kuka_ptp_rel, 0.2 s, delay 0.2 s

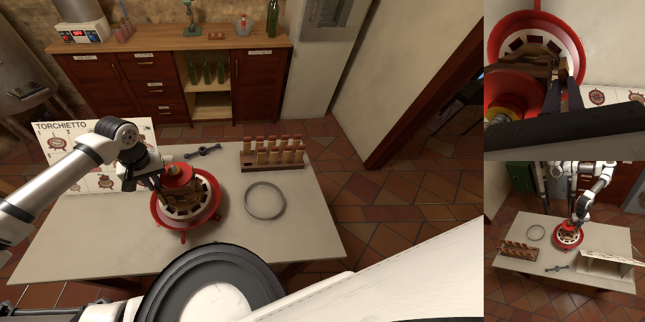R joints -81 95 89 122 85 88 136, 627 133 189, 1 -1 -100, -5 100 -1, 12. Torso joints 688. Base. Camera 242 -25 694, 60 -21 -77, -33 -95 0

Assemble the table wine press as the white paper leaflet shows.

PTP_REL {A1 0.08, A2 1.28, A3 -2.22, A4 -0.25, A5 -2.25, A6 1.19, A7 0.00}
GRIP(12.5)
